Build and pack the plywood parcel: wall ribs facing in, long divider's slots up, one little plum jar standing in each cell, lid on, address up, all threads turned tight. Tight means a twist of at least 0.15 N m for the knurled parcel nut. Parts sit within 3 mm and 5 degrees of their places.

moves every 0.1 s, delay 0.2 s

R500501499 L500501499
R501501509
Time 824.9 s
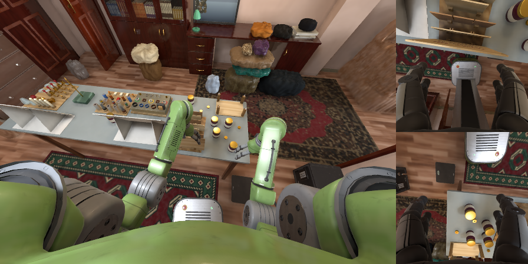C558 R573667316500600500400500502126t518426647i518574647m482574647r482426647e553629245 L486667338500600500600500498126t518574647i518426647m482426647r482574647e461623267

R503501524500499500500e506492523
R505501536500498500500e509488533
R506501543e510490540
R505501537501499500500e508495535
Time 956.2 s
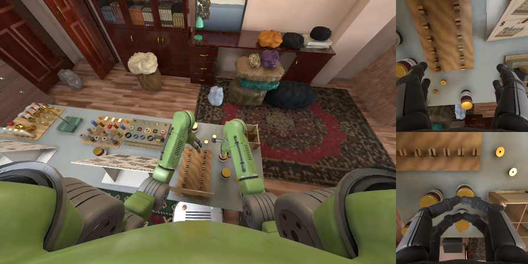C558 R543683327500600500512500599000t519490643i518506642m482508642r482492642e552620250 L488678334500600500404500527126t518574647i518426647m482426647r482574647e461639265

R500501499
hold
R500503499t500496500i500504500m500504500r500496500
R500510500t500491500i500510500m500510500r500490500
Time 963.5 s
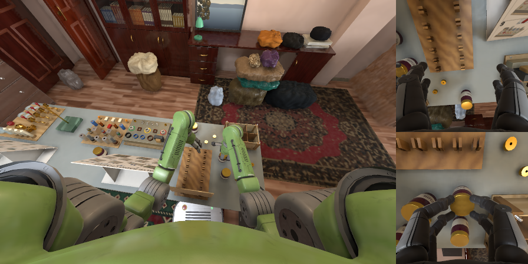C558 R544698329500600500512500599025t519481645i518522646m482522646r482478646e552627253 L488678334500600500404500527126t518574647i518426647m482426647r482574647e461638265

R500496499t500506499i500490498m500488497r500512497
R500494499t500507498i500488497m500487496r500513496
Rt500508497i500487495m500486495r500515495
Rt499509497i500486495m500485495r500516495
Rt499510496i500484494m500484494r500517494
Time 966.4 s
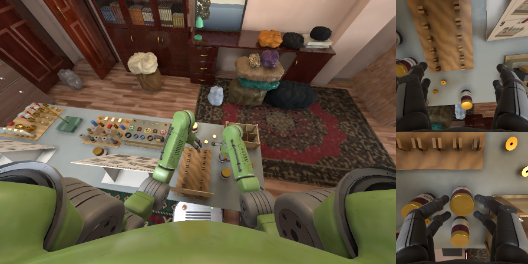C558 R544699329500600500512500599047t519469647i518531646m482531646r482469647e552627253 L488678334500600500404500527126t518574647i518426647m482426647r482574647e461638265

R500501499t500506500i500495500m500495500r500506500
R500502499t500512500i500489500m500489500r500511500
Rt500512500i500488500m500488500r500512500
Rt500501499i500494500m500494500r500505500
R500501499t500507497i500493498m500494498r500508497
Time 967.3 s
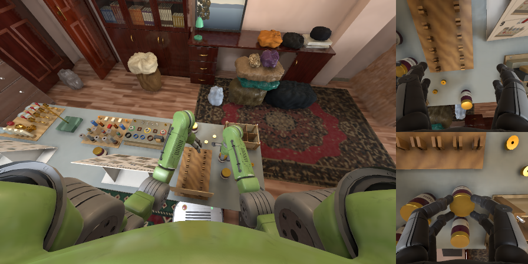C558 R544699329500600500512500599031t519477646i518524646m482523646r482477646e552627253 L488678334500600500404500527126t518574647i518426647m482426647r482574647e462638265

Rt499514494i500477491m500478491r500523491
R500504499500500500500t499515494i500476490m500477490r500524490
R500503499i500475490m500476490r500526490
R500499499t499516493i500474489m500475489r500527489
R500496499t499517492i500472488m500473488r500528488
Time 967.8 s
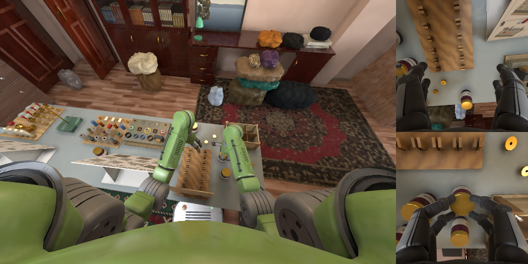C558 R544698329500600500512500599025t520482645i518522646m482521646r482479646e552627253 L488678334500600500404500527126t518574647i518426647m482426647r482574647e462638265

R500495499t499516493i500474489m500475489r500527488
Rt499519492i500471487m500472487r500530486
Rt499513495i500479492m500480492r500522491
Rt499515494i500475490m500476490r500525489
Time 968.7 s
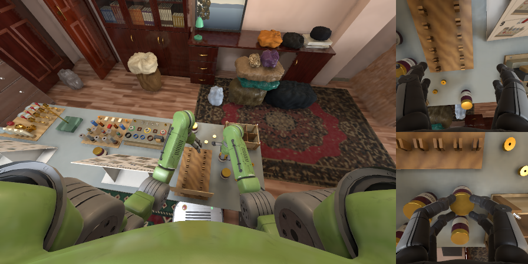C558 R544697329500600500512500599024t520482645i518522646m482521646r482479646e552626252 L488678334500600500404500527126t518574647i518426647m482426647r482574647e461638265

R499484499t498516493i500474489m500475489r500527488
R500481499t498512495i500479492m500480492r500522491
R500486499t498514494i500476490m500477490r500525489
Rt498517493i500473488m500474489r500528488
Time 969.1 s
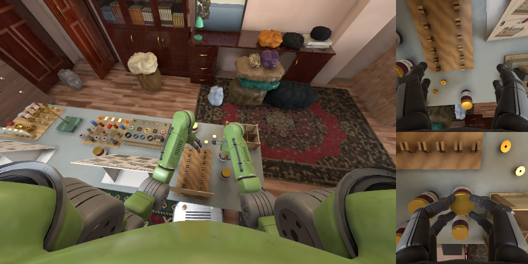C558 R544692329500600500512500599024t520482645i518522646m482521646r482478646e552625252 L488678334500600500404500527126t518574647i518426647m482426647r482574647e461638265

Rt498519491i500470486m500471486r500531485
hold
Rm500471487
hold
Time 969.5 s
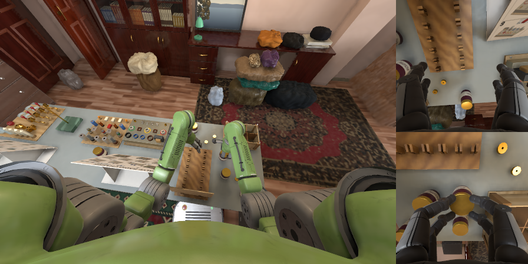C558 R544690329500600500512500599024t520482645i518522646m482521646r482478646e552624252 L488678334500600500404500527126t518574647i518426647m482426647r482574647e461638265

R500499499
R500496499
R500491499
R500484499
R500478499
R499471500
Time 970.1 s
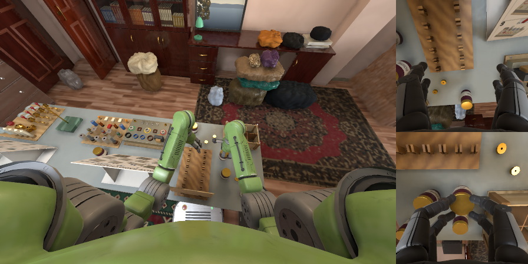C558 R544687329500600500512500599024t520482645i518522646m482521646r482479646e552623252 L488678334500600500404500527126t518574647i518426647m482426647r482574647e461638265

R500467500e500492503
R505468504e500496507
R512473510e501497514
R521480518e502495522
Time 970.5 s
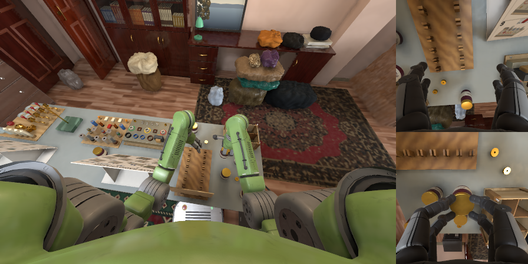C558 R545675329500600500512500599024t520482645i518522646m482521646r482478646e552620253 L488677334500600500404500527126t518574647i518426647m482426647r482574647e461638265

R529488525e504496528 Le500498501
R536494531
R540497535
R542498536
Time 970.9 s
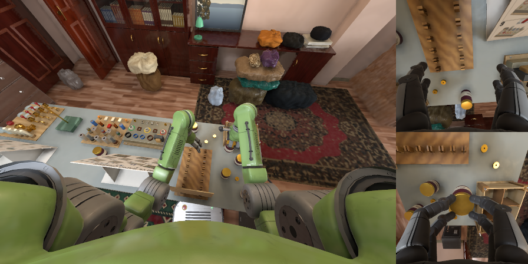C558 R552668336500600500512500599024t520482645i518522646m482521646r482479646e553618260 L488677334500600500404500527126t518574647i518426647m482426647r482574647e462638265

R542498536
R542498536
R542497535
R542497536
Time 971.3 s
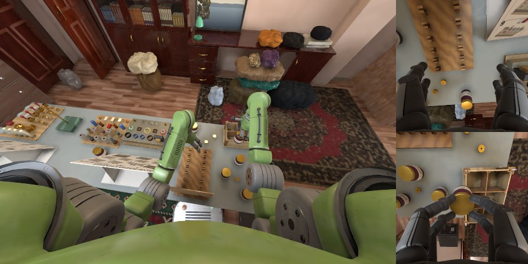C558 R571667352499600499512501599024t520482645i518522646m482521646r482479646e559615279 L488677334500600500404500527126t518574647i518426647m482426647r482574647e461638264

R540497535
R537499532
R532502528
R523507520
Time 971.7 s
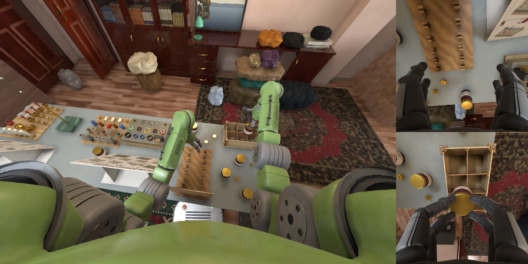C558 R589666367499600499512501599024t520482645i518522646m482521646r482479646e568609295 L488677334500600500404500527126t518574647i518426647m482426647r482574647e461638264

R514510512
R506513505
R500512501
R498508499
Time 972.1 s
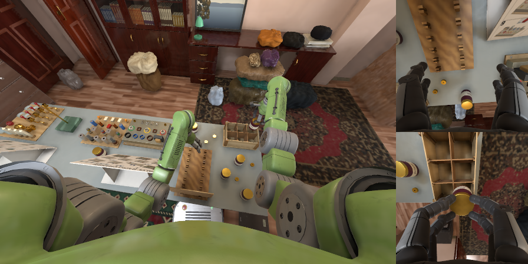C559 R597669374500600499512501599024t520482645i518522646m482521646r482479646e572607301 L488677333500600500404500527126t518574647i518426647m482426647r482574647e461638264

R498504499
R499501500501500500500
hold
hold
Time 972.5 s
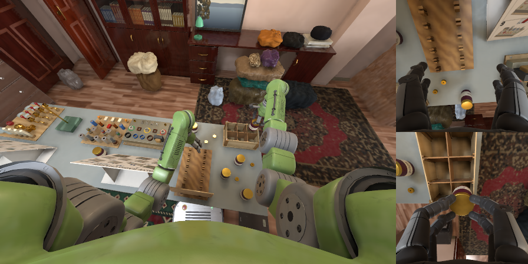C558 R598672375500600500512500599024t520482645i518522646m482521646r482479646e572608302 L488677334500600500404500527126t518574647i518426647m482426647r482574647e461638264

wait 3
R498499498
R498498498
R498498499
hold
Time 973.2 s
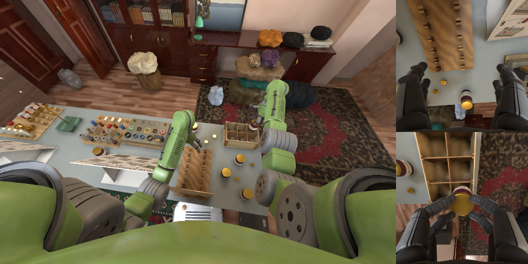C558 R597672375500600500512500599024t520482645i518522646m482521646r482479646e572608301 L488677334500600500404500527126t518574647i518426647m482426647r482574647e461638264

hold
hold
R499504498
R498509498
R498515498
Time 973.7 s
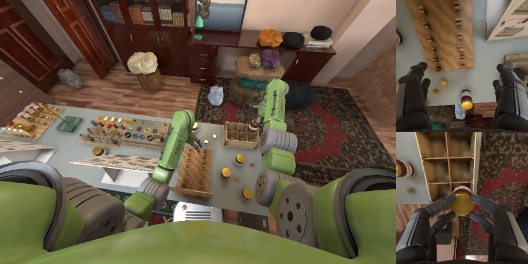C558 R597672375500600500512500599024t520482645i518522646m482521646r482479646e572608301 L488677334500600500404500527126t518574647i518426647m482426647r482574647e461638264

R499518499
R499524498
R499527498
R499529498
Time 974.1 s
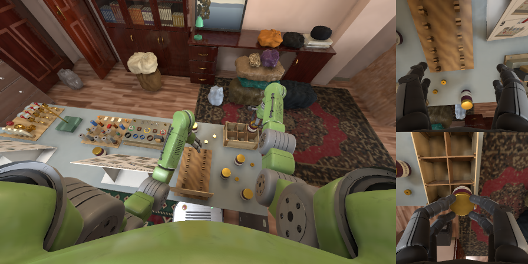C558 R597679375500600500512500599024t520482645i518522646m482521646r482479646e572611302 L488677334500600500404500527126t518574647i518426647m482426647r482574647e461638264

R499526499
R499522499
R499517499
R499511499
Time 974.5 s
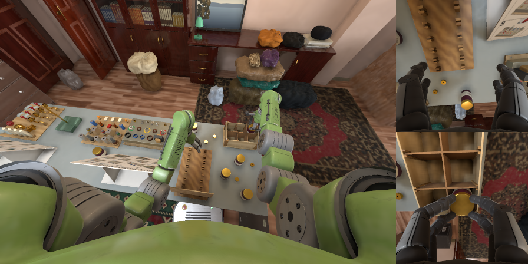C558 R597689375500600500512500599024t520482645i518522646m482521646r482479646e573613303 L488677334500600500404500527126t518574647i518426647m482426647r482574647e461638264

R499505499
R499502499
hold
hold
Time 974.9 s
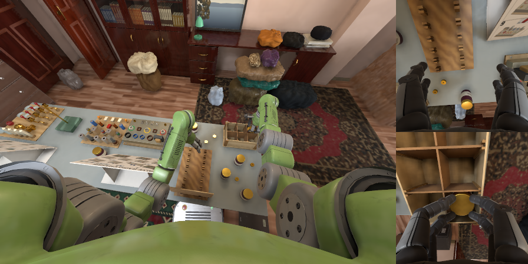C558 R597695375500600500512500599024t520482645i518522646m482521646r482479646e573613304 L488677333500600500404500527126t518574647i518426647m482426647r482574647e461638264

hold
R499500499t499516493i500473488m500474489r500528488
Rt499508497i500484494m500485494r500516494
Rt499497500i500497499m500498499r500502499
Rt499494502i500503501m500504501r500497501
Rt499493502
Rt499495501i500504501m500505501r500497500
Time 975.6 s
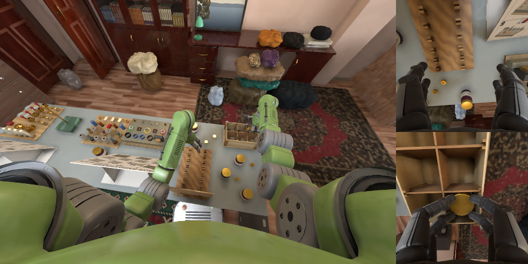C558 R597695375500600500512500599027t519479646i518522646m482521646r482478646e573613304 L488677334500600500404500527126t518574647i518426647m482426647r482574647e461638264

R499499498t499499500i500501500m500502500
R499498499
R499493499
R499486499
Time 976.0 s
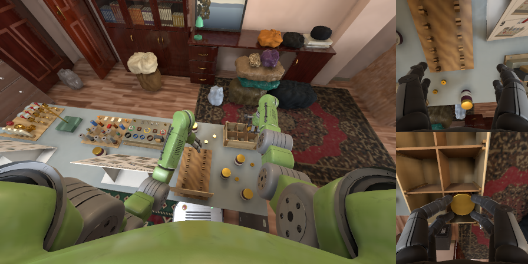C558 R597695375500600500512500599034t518475647i518525647m482525646r482475646e573614304 L488677334500600500404500527126t518574647i518426647m482426647r482574647e461638264

R495479494m500499500
R489475485
R480478471e485515469
R470488457e480524457
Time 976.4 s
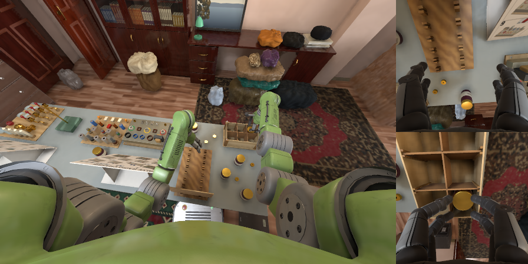C559 R595687372500600501512499599033t518476647i518524647m482525646r482475646e571614299 L488677333500600500404500527126t518574647i518426647m482426647r482574647e461638264

R463497447e476524448 Le500498501
R460502444
R459504443
R458505443
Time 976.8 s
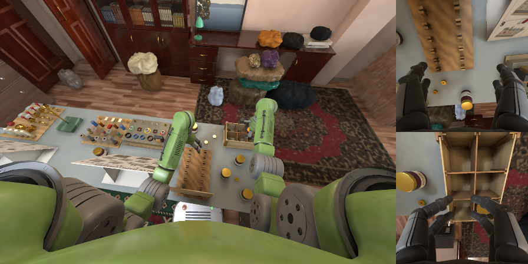C558 R582685354501600502512498599033t518476647i518524647m482524646r482475646e562626278 L488678334500600500404500527126t518574647i518426647m482426647r482574647e461639265

R459504443
R459503443
R459503442
R459503442
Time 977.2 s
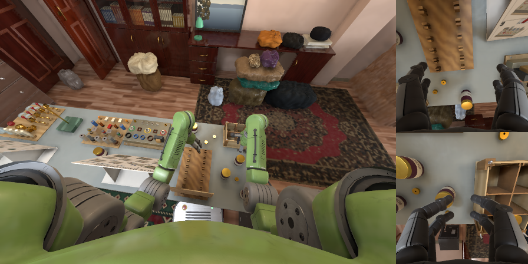C558 R567686334501600501512498599033t518476647i518524647m482524646r482475646e555629260 L488678334500600500404500527126t518574647i518426647m482426647r482574647e461639265

R461506445
R465510450e504498454
R473516461e506504467
R483523476e506509480 Le500500501
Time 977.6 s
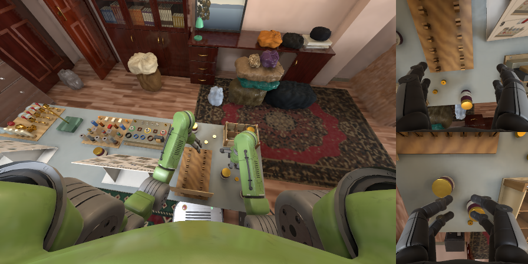C558 R550687309501600501512499599033t518476647i518524647m482524646r482475646e553627232 L488678334500600500404500527126t518574647i518426647m482426647r482574647e462639265

R492523488
R497517496
R499510498
hold
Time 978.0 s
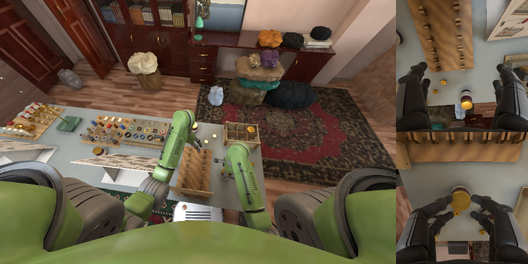C558 R545693303500600500512500599033t518476647i518524647m482524646r482475646e555629226 L488677334500600500404500527126t518574647i518426647m482426647r482574647e461638265

hold
hold
hold
hold
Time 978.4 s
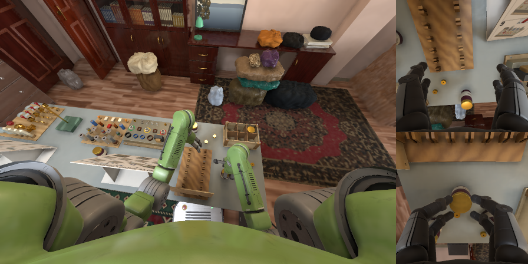C558 R545695303500600500512500599033t518476647i518524647m482524646r482475646e555629226 L488677334500600500404500527126t518574647i518426647m482426647r482574647e462638265

R500502500
hold
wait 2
R501503498500499500500t500494500i500506500m500506500r500495500
R502506496t500493500m500507500r500494500
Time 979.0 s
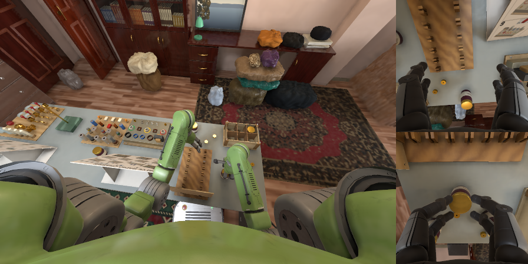C558 R545695303500600500512500599033t518476647i518524647m482524646r482475646e555629226 L488677334500600500404500527126t518574647i518426647m482426647r482574647e462638265

R501508497
R500508498t500498500
R499506499i500501500
hold
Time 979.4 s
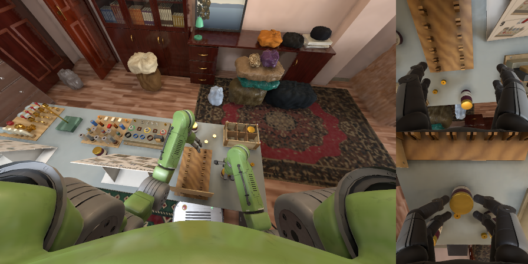C558 R546697302500600500511500599045t518469647i518530647m482531646r482469646e555630226 L488677334500600500404500527126t518574647i518426647m482426647r482574647e462638265

R500501499
hold
R500501499
hold
Rt500503500i500497500m500498500r500502500
Rt500509500i500492500m500492500r500508500
Rt500512500i500488500m500488500r500511500
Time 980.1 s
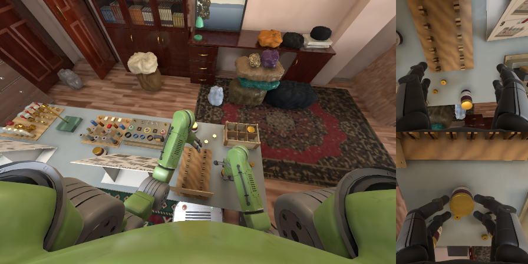C558 R546698302500600500511500599045t518470647i518530647m482531646r482469646e555630226 L488677334500600500404500527126t518574647i518426647m482426647r482574647e462638265

Rt500504500i500493500m500492500r500508500
Rt500505498i500493497m500494498r500506498
hold
Ri500495498
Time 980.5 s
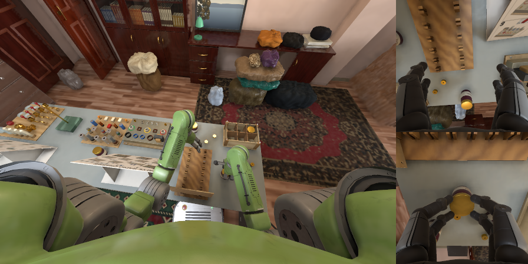C558 R546698302500600500511500599032t518476647i518524647m482524647r482476647e555630226 L488677334500600500404500527126t518574647i518426647m482426647r482574647e462638265

Rt500506498i500492498m500493498r500508498
R500501499t500507499i500490498m500492498r500509498
R500498499t500506499i500489498m500491498r500511498
R500494499t500507498i500488496m500489497r500512496
Ri500486496m500488497r500513496
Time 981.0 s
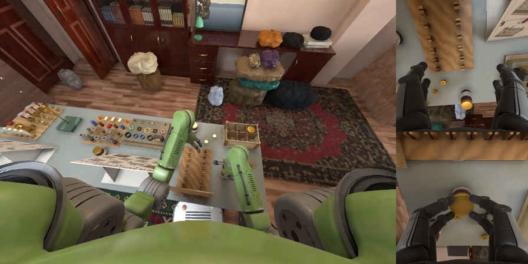C558 R546697302500600500511500599025t519481646i518521646m482522645r482477646e555630226 L488677334500600500404500527126t518574647i518426647m482426647r482574647e462638265

Rt500508497i500485495m500487496r500515495
Rt500509496i500484494m500486495r500516494
Rt499510496i500483493m500485494r500518494
Rt499511496i500481493m500483494r500519493
Rt499512496i500480492m500482493r500520493
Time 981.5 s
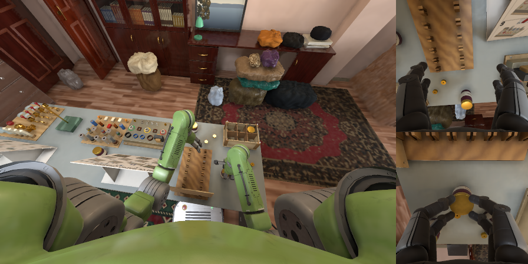C558 R546696302500600500511500599024t519481646i518521646m482521646r482477646e555629225 L488677334500600500404500527126t518574647i518426647m482426647r482574647e461638265

R500499499t499513495i500479491m500481492r500521492
R500495499t499514495i500478491m500479492r500523491
R500490499t499515494i500476490m500478491r500524490
R500483499i500475489m500477490r500525489
R499476499t499516493i500474488m500476489r500526489e500496500 Le500498501
R499470499t499517493i500473488m500474489r500528488e500499502 Le500497501
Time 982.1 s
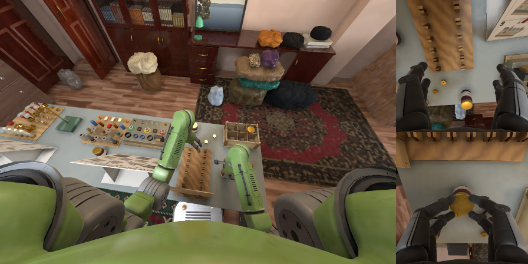C558 R546694302500600500511500599024t519481646i518521646m482521646r482477646e555629225 L488677334500600500404500527126t518574647i518426647m482426647r482574647e461638265

R500466500t499518492i500472487m500473488r500529487e500499504
R500463501e499494506
R499464502
R496470509t500489506i500514507m500513507r500488507
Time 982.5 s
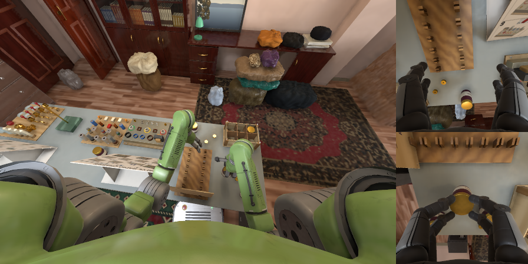C558 R546680302500600501511499599000t518492642i518507641m482507641r482491641e555627226 L488677334500600500404500527126t518574647i518426647m482426647r482574647e461637265

R493477517i500514507
R494487515
hold
hold
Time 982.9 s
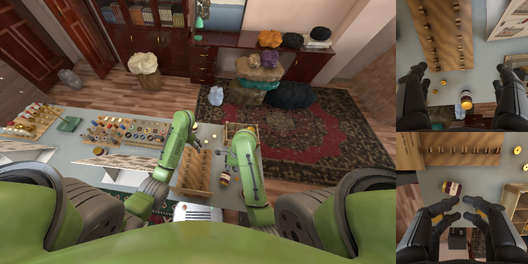C558 R544669307500600500511500599015t518484646i518515646m482515646r482485646e554624233 L488678334500600500404500527126t518574647i518426647m482426647r482574647e461638265

hold
R499508492504489498500t500497500i500504500m500504500r500496500 L482501500500494500500
R498515486508477495500t500491500i500509500m500509500r500491500 L462501502500488500500
R497521480510466491500t500486500i500514500m500514500r500486500 L444501503500483500500
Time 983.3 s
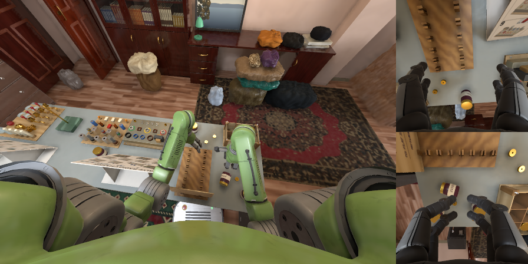C558 R544668308500600501510499599020t518482647i518518647m482518647r482482647e554625231 L488678334500600500403500526126t518574647i518426647m482426647r482574647e461638265

R497522477512461488500t500483500i500517500m500517500r500483500 L435501504500481500500
R497521475512458486500t500483500i500518500m500518500r500482500 L429501505500479500500
R498517475511458484500t500488500i500513500 L430501505500478501500
R498515476509459482500 L434501505500479501500
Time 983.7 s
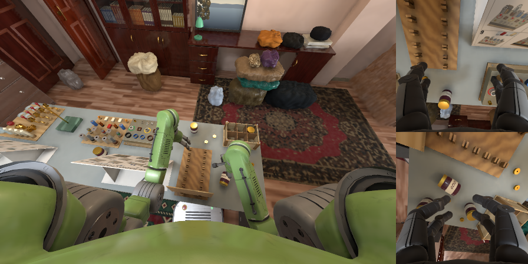C558 R543676301508599515468488594047t518468647i518531647m482531647r482469647e560630220 L468678336501600500400501505126t518574647i518426647m482426647r482574647e456638263

R498515477508462481500 L441502504500482502500
R499523483506470484500r500498500 L457502503500487502500
R499533489504479488500m500501500 L475501502500492501500
R500538493502489494500 L489501502
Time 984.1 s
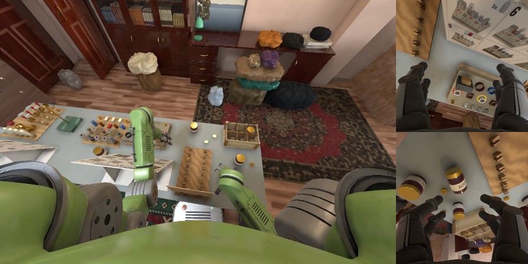C558 R542682292518591538416494554071t518456647i518543647m482543647r482457647e585627212 L439678338501600500403501474126t518574647i518426647m482426647r482574647e450638266

R500537496501496498500 L496501500500499501500
R500526498
R499514499 L500501499
R500506499
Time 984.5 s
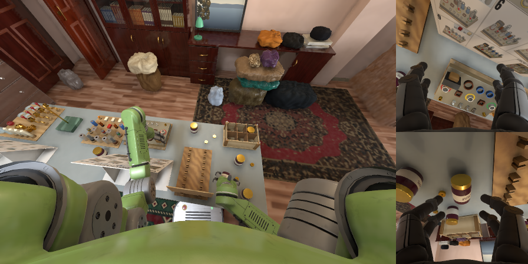C558 R542695289520588543409500542071t518456647i518543647m482544647r482456647e589628215 L434678338501600500405501470126t518574647i518426647m482426647r482574647e449638266

hold
R500501499
hold
hold
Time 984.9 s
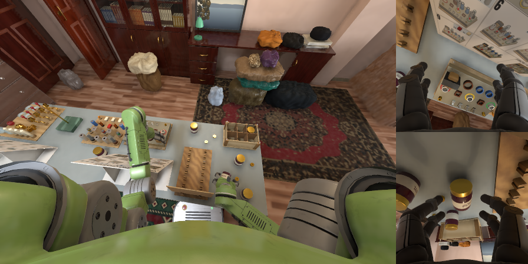C558 R542699289520588543409500542071t518456647i518543647m482544647r482456647e588629215 L434678339500600500405500470126t518574647i518426647m482426647r482574647e449638266

hold
R501506502500501500500
R503512504e492508495 Le500498501
R504518507
R504520508
R505520508
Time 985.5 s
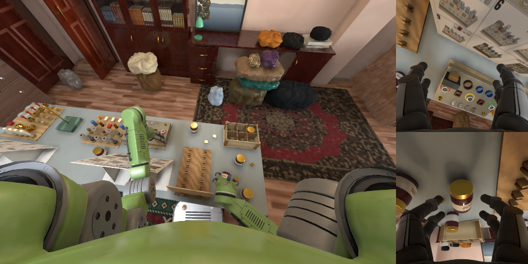C558 R543702291520588542409500543072t518456647i518543647m482544647r482456647e586631213 L434677339500600500405500470126t518574647i518426647m482426647r482574647e449637266

R504519507
R503514505
R501508503
hold
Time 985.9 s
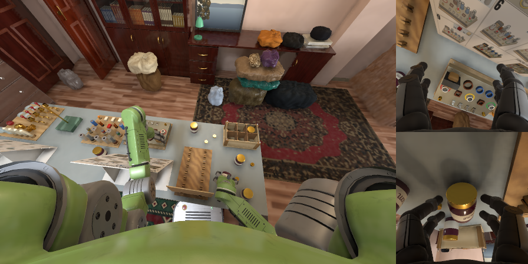C558 R545709294520588543409500543071t518456647i518543647m482544647r482456647e580633212 L434677339500600500405500470126t518574647i518426647m482426647r482574647e450637266

hold
hold
R501501500500501500500t500505500i500495500m500495500r500505500
Rt500511500i500489500m500489500r500511500
Rt500512500i500488500m500488500r500512500
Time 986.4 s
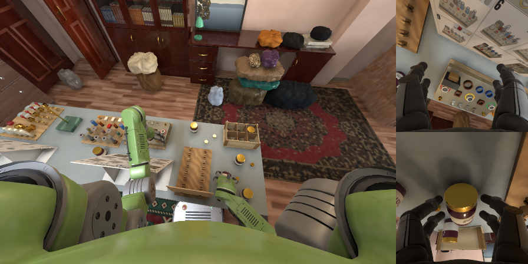C558 R545710295520588543409500542071t518456647i518543647m482544647r482456647e580633212 L434677339500600500405500470126t518574647i518426647m482426647r482574647e449637266

R499499499t500511500i500489500m500489500r500512500
R499492499t500506498i500491498m500491498r500509498
R500483499500499500500t500515496i500479494m500479494r500520494
R500473500498498498500t500523492i500466488m500468489r500530489
